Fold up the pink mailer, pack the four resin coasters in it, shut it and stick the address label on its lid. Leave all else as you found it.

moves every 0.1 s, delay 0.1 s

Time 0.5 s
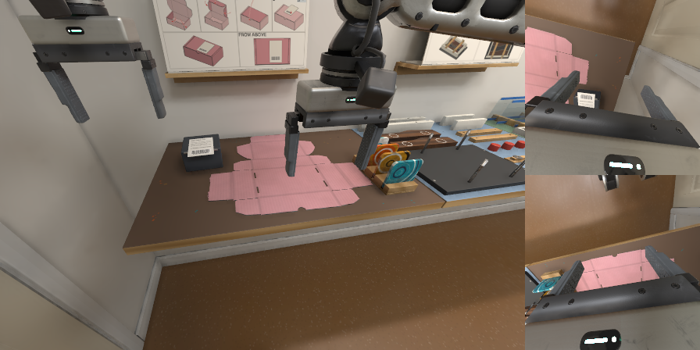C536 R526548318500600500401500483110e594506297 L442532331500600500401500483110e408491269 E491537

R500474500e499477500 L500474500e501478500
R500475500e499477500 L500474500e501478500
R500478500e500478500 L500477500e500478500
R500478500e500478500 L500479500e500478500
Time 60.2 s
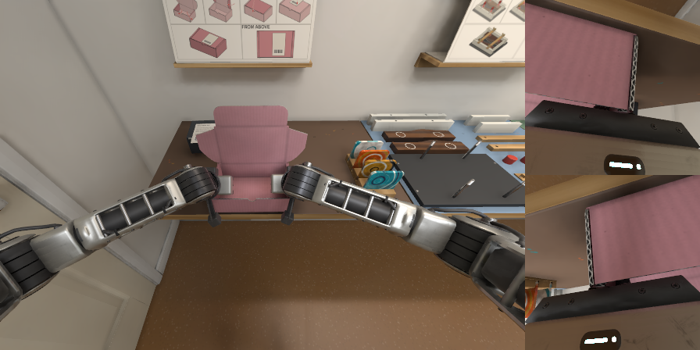C547 R519619352499577563400500499010e584579286 L466619350499577564400500498010e406581276 E500547

hold
hold
hold
R501515500502500500520 L500508500501501500492
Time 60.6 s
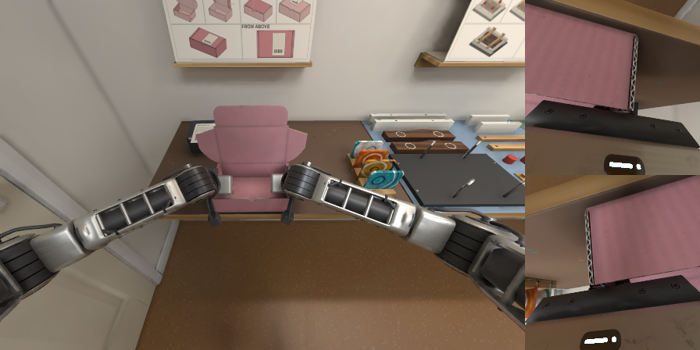C547 R519619352499577563400500499010e584579286 L466619350499577564400500498010e406581276 E500547

R501512499 L500503500
R501499495 L500501500
R501482491
R500463488e506490505
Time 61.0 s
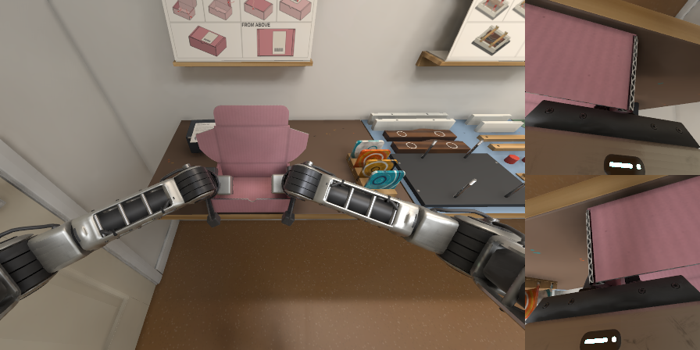C547 R519618349499578562400500499030e585579285 L467619349500577563400500499009e406580275 E500547

R502454487502498498500e507484509
R509461489501489490500e513479508
R519469492500478481504e522473506
R528474492500471475500e532468501
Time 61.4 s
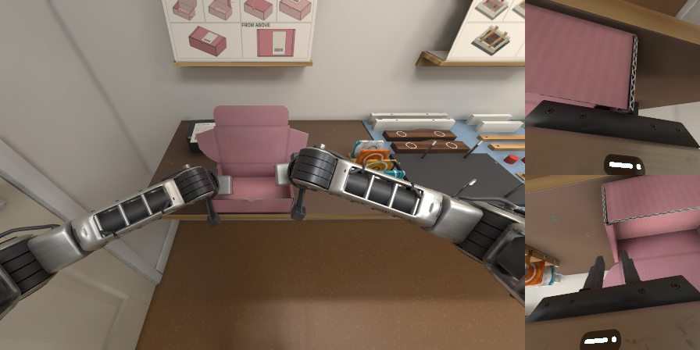C547 R523599344499577564402514483034e591570288 L466619349499577564400500499009e406580275 E500547

R534476490500467472518
R538481488500464470500
R540485487500462468517
R541490487500460466500
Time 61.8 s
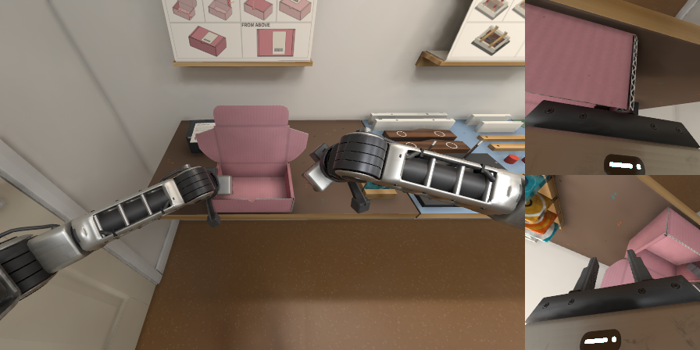C547 R539590339499576565438550440069e608556283 L466619349499577564400500499009e406580275 E500547

R542493487500459465518
R543497487501460463500
R543499487504461461518
R543502489507463459500
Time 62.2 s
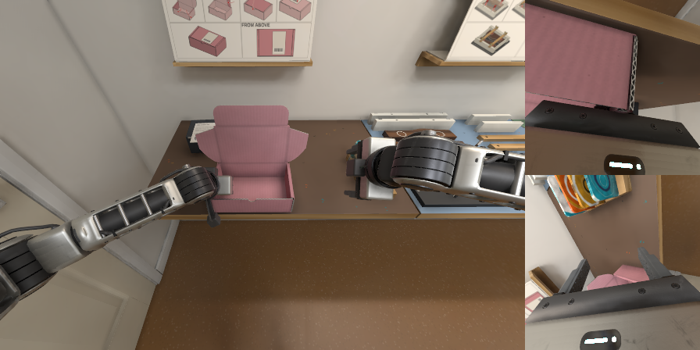C547 R555588334501575566503566425101e619546272 L466619349499577564400500499009e406580275 E500547

R544506490508465459505
R543511492509466460500
R541513495509467461500
R537517497509470463500
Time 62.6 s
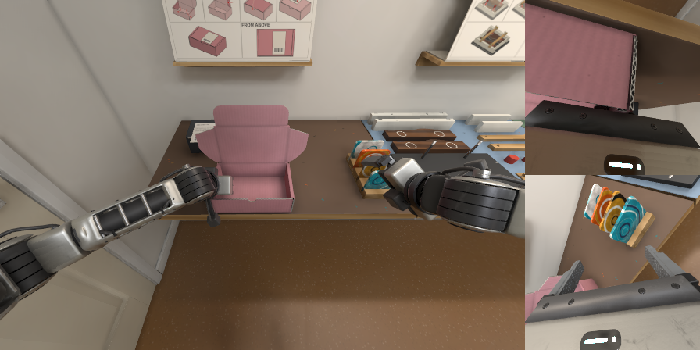C547 R573591330505563577573550454110e628540252 L466619349499577564400500499009e406580275 E500547

R532518499508472466500
R524517501507474469500
R516513502506477473500
R508507501504486484500
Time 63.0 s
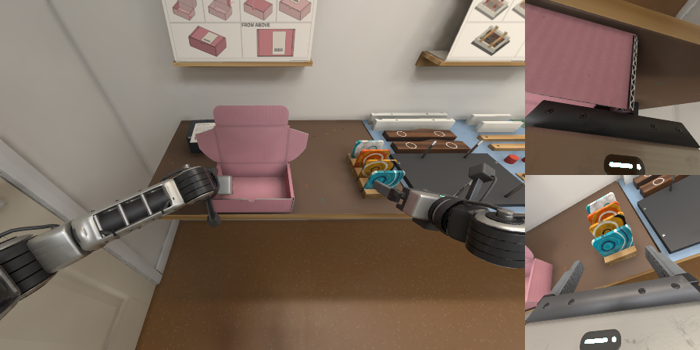C547 R585598330500552585599509494110e630535239 L466619349499577564400500499009e406580275 E500547

hold
hold
R500500501500501500500
hold
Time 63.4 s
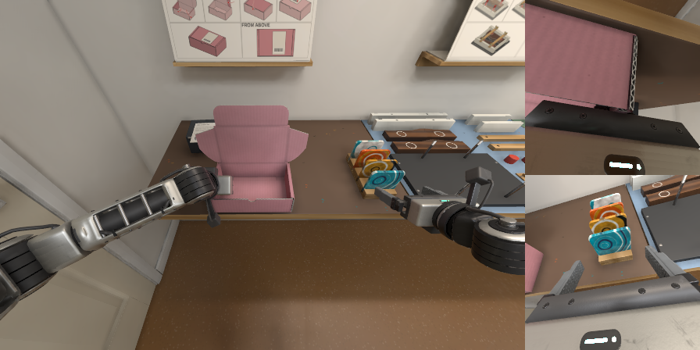C547 R587600330498550587600500502110e630535238 L466619349499577564400500499009e406580275 E500547

hold
R499504508 L500501501501500500521
R499508515 L500499500
R499512521 L500486495e495494502
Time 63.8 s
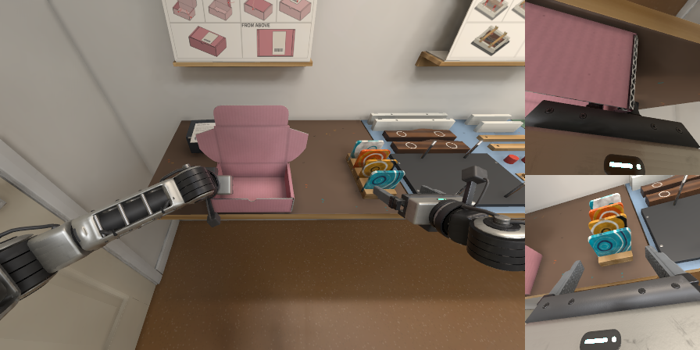C547 R586601333498550587600500502110e630536240 L466618349499577564400500499030e406580275 E500547

R500513523 L500470490e493490505
R499512523 L500457488e494488507
R499511520 L498457488500502500504e492487505
R500509515 L489468492502512499500e474481492
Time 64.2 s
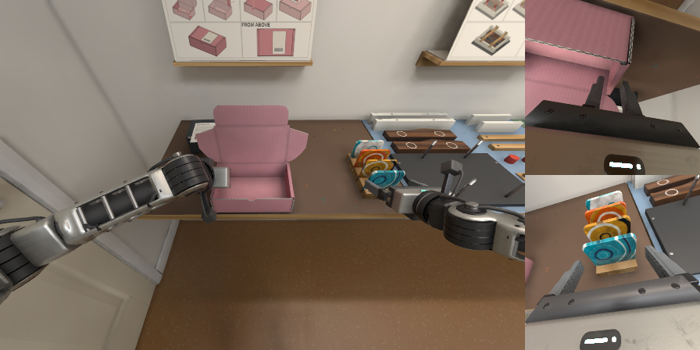C547 R586606343498550587600500502110e628542249 L466603344500577564400500500034e403575277 E500547

R500506510500500500494e497503511 L478481497503523498505
L471487501504531496500
R499500501500500500460 L471485504504534495504
R501502499500500500460 L475485508504532496500
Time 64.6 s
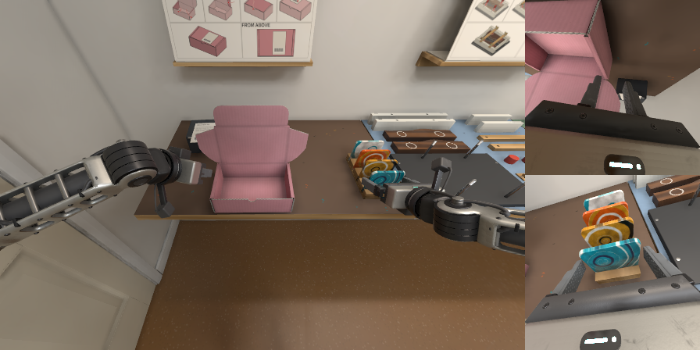C547 R586608346498550587600500502091e628543252 L457597343525573563406503534043e388566268 E500547

R501501500500500500490 L480486511505529496500
R501501500499500500490 L482488513504527496503
R501501500499500500490 L485489515504526496500
L488489518504526496500
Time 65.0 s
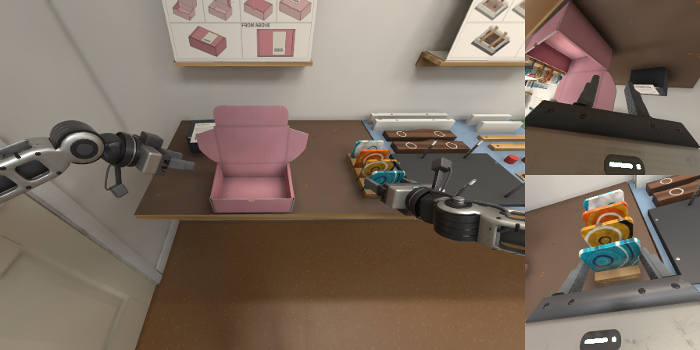C547 R586608346498550587600500502089e628542252 L448591348553568550428505569046e379554260 E500547

L491490519504528497500
L499495520504530496500
L508502521505532496500
L513507517505532496500
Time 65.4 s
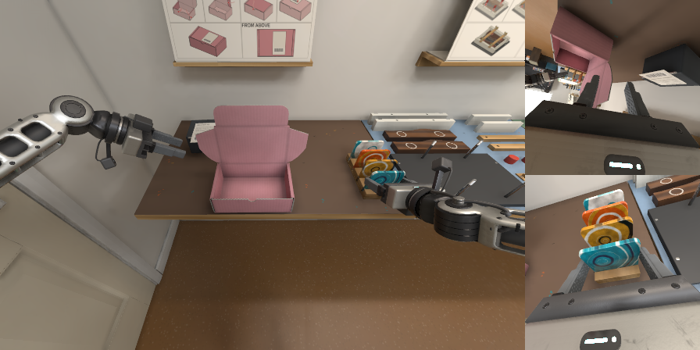C547 R586608346498550587600500502089e628542252 L446588356574562527463504593046e385557270 E500547

L514509510505530496500
L510507504503520498500
L504504501501508500500
hold
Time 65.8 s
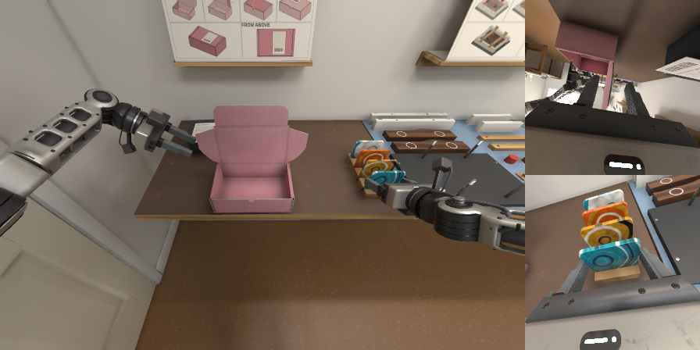C547 R586608346498550587600500502089e628542252 L451591360582557502499499600046e400560287 E500547

hold
R500494500 L509500500500499500494
R500485500 L521500498500499500484
R500473500 L530500498
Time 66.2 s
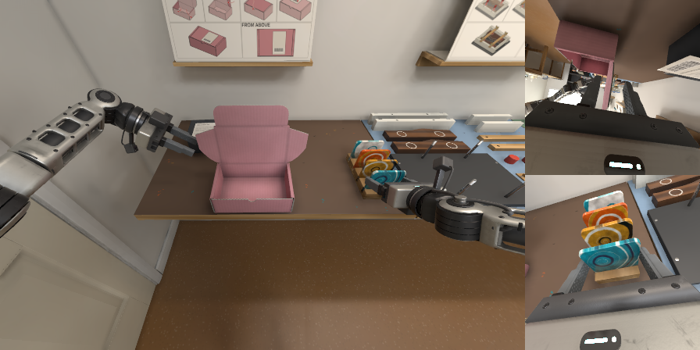C547 R586606345498550586600500502089e628542251 L454591360582557502498499600030e401560287 E500547

R498466499 L534500499500500500492
R494463495 L534500500
R487464492500502502500 L528501501e508500506
R473469490498510511500 L518500500
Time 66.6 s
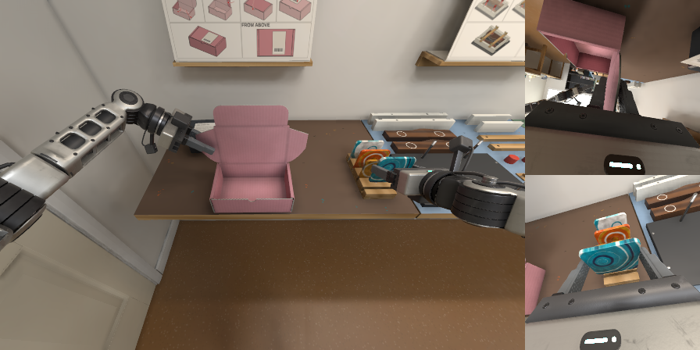C547 R585592344498550586600500502089e629538247 L467591360582557502498499600022e404562288 E500547

R460477490495518522500 L508499500500500500478
R452487492493524529500 L503500501
R449496494492527532500
R447500496492530535500e474516559
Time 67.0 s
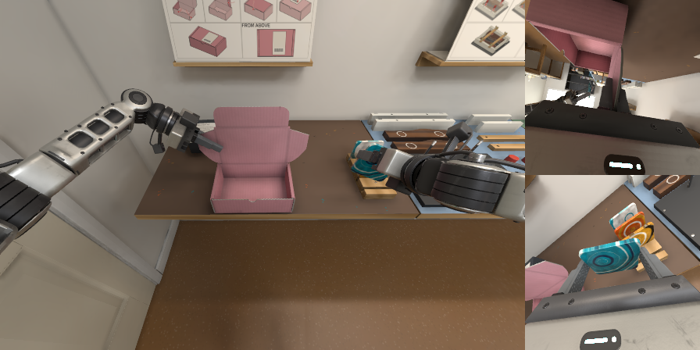C547 R568584340504558582591532473089e627539255 L471591360582557502498499600003e406562290 E500547

R447502496491532537500
R448502498491533539500
R448504498491534540500
R448504500492537540500
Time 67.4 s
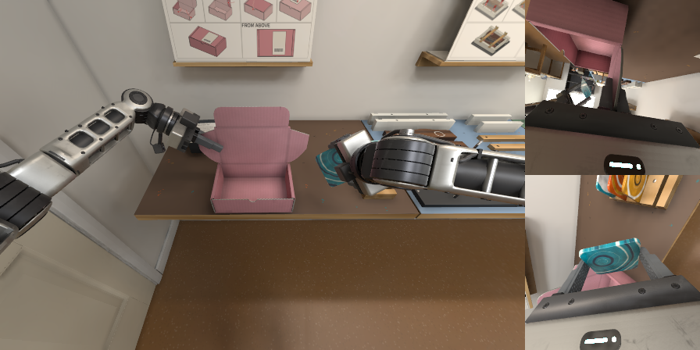C547 R545585338504571570540564434089e614547278 L471591360582557502498499600003e406562290 E500547

R447504501493539538500
R447504503494541535500
R448505504495543533500e442528524
R448507504496543531500e440526518
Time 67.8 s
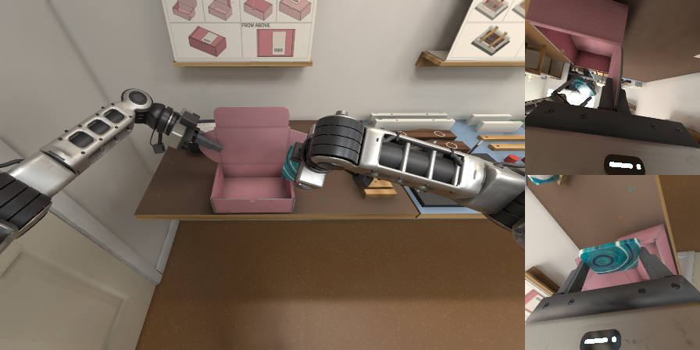C547 R522587339502579561462557427089e594559293 L471591360582557502498499600003e406562290 E500547

R449510505496542529500
R453515506496540528500
R458518507496537526500
R466520507497533524500
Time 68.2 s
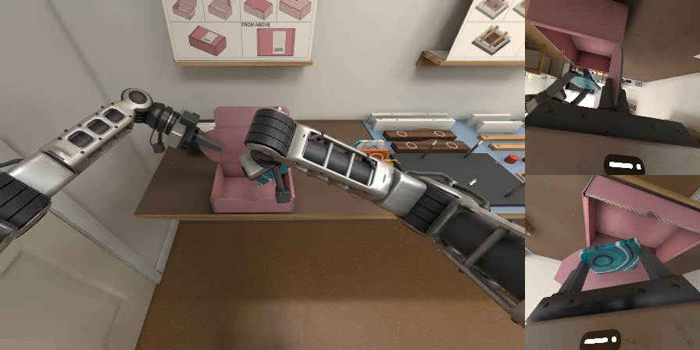C547 R502592341502585553409524466089e569570297 L471591360582557502498499600003e406562290 E500547

R475522506498529521500
R487530504499517513500
R496537502
R501540502
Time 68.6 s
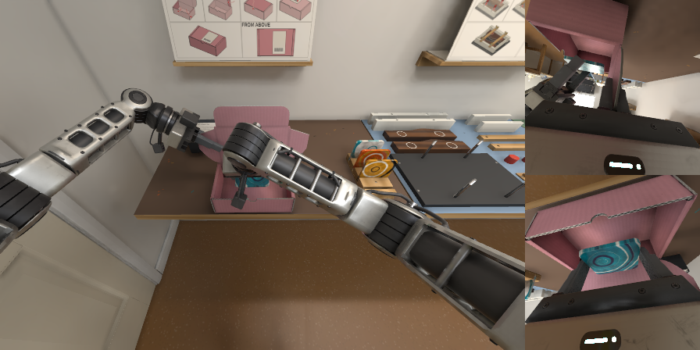C547 R493605343499587550400500498089e557581291 L471591360582557502498499600003e406562290 E500547

R501537503500500500500e504508492
R500529505
R500520505
R500513504
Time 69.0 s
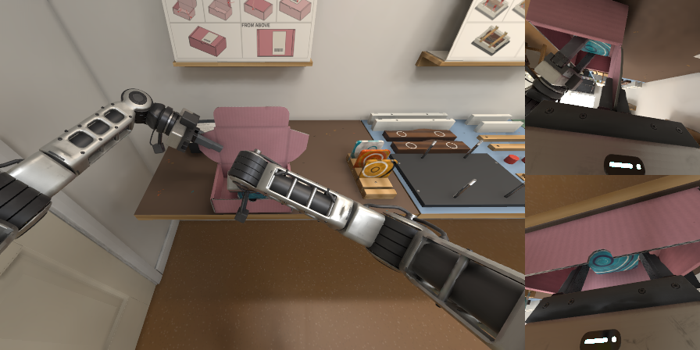C547 R493618345499587550400500498089e558583289 L471591360582557502498499600003e406562290 E500547

R500507503
hold
R500501500
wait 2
R500501500500500500515
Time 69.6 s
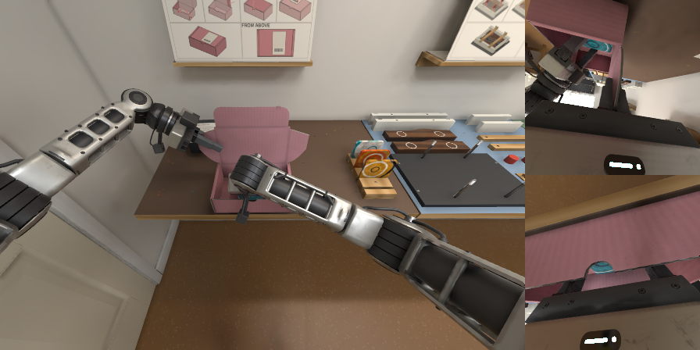C547 R493620346499587550400500498089e558584288 L471591360582557502498499600003e406562290 E500547

hold
hold
hold
R501497499
R501488496
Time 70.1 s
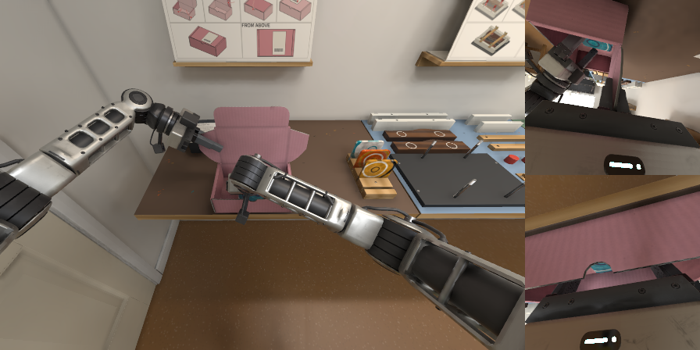C547 R493620346499587550400500498104e558584288 L471591360582557502498499600003e406562290 E500547

R500473495
R499459495
R502453495501494496500
R506454495502484489500e505477519
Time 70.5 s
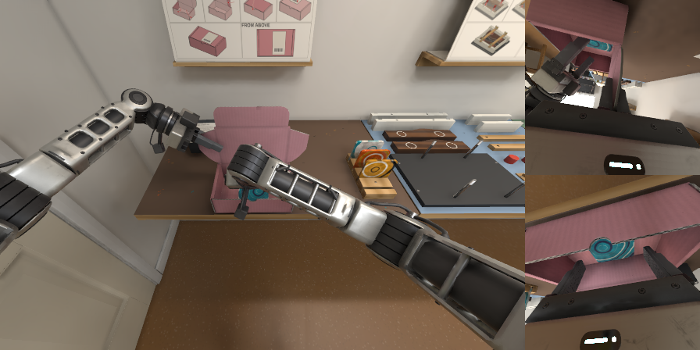C547 R493610344499587550400500498104e558582290 L471591360582557502498499600003e406562290 E500547

R517460494502476482500e517473519
R531467494503471479500
R545476494504468477500
R552486496504465475500
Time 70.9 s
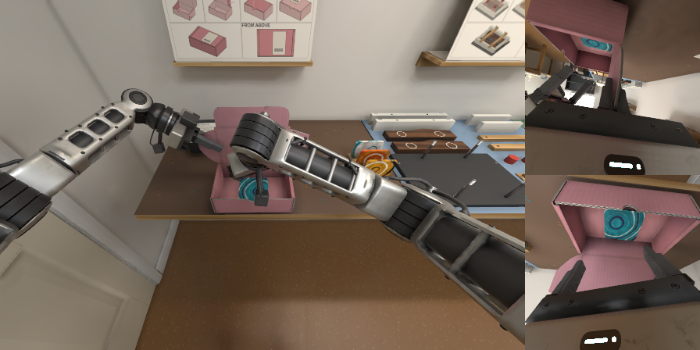C547 R500592341501584554408522468104e565572297 L471591360582557502498499600003e406562290 E500547

R555494497504463473503
R556498498504462473500
R556498498504461472500
R556498498504460471500
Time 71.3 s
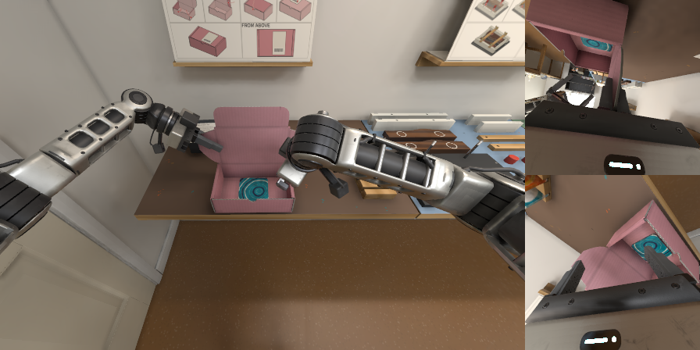C547 R523588340502579561451554431107e590562293 L471591360582557502498499600003e406562290 E500547

R556499497504462469500
R556499498506465466500
R555499499508468463503
R555500499509469463500
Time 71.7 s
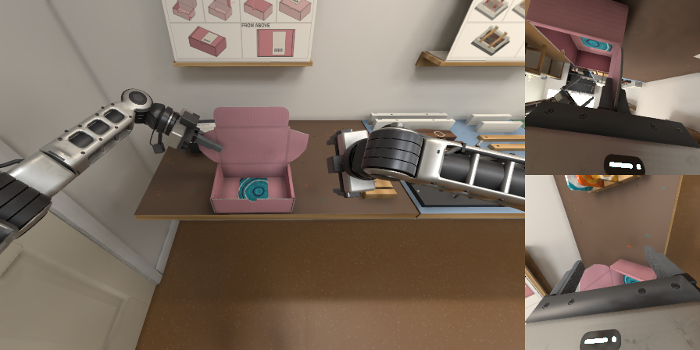C547 R547587339501574567522566428107e614550278 L471591360582557502498499600003e406562290 E500547

R555504501509470464500
R554510502508471465500
R549517504508473467500
R542522505508474469500
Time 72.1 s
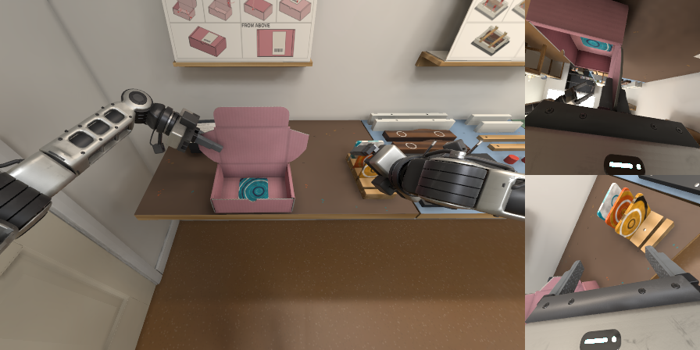C547 R570589339505562578579545459110e626542257 L471591360582557502498499600003e406562290 E500547

R533523504507476471500
R523519503506478474500
R514513502504484481500
R506506501502492491500
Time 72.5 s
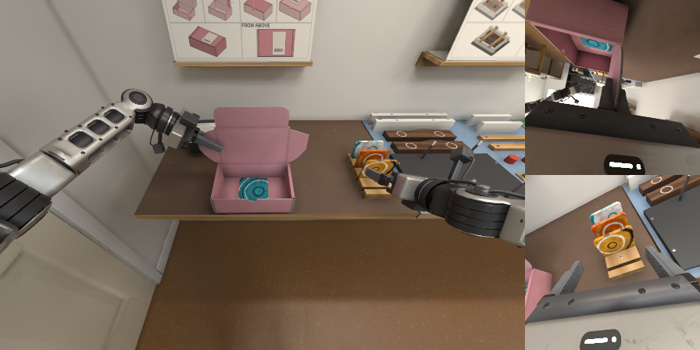C547 R585598341500552586600508495110e629539246 L471591360582557502498499600003e406562290 E500547

hold
hold
R500504508
R500508515
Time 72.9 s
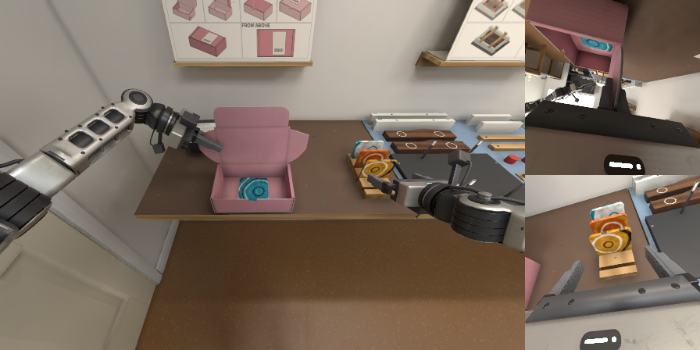C547 R586600341498550587600500503110e629539246 L471591360582557502498499600003e406562290 E500547

R499512521
R499514523
R500513523
R500511520e494507518
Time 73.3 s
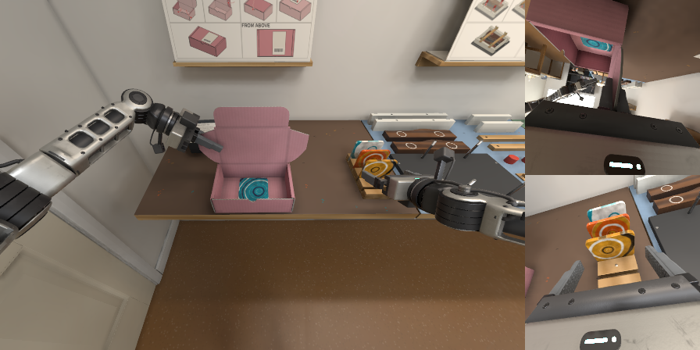C547 R586605351498550586600500502110e627544254 L471591360582557502498499600003e406562290 E500547

R500508515
R500506510
R500503505
hold
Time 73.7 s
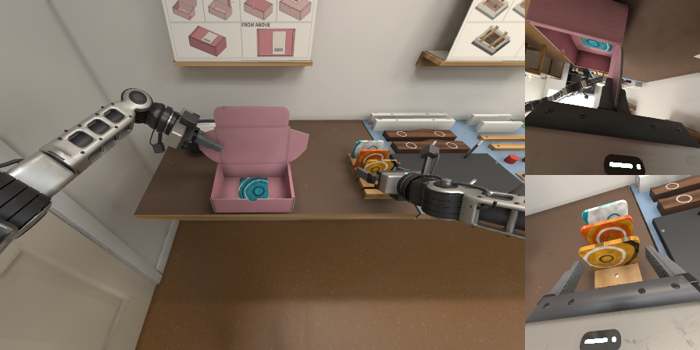C547 R586608356498550587600500502110e625546258 L471591360582557502498499600003e406562290 E500547

hold
R500500500500499500494
hold
hold
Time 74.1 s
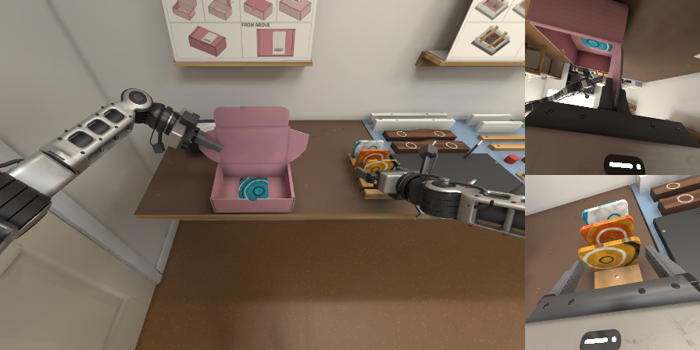C547 R586608357497550586600501503109e625546259 L471591360582557502498499600003e406562290 E500547

hold
R500500500500501500460
R500500500500501500460
R499500500500500500490
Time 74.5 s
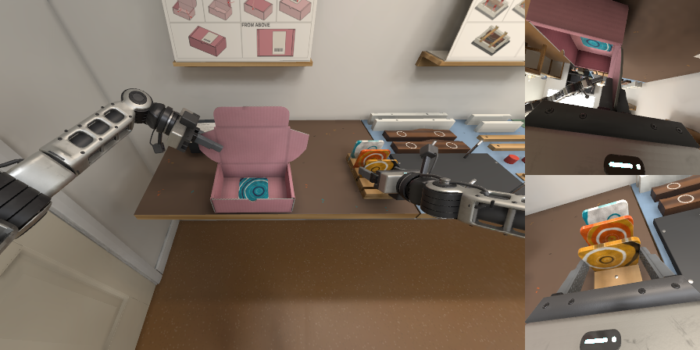C547 R586608357497550587600500503089e625546259 L471591360582557502498499600003e406562290 E500547

R499500500500499500490
R500500500500500500490
hold
R500500500500500500500
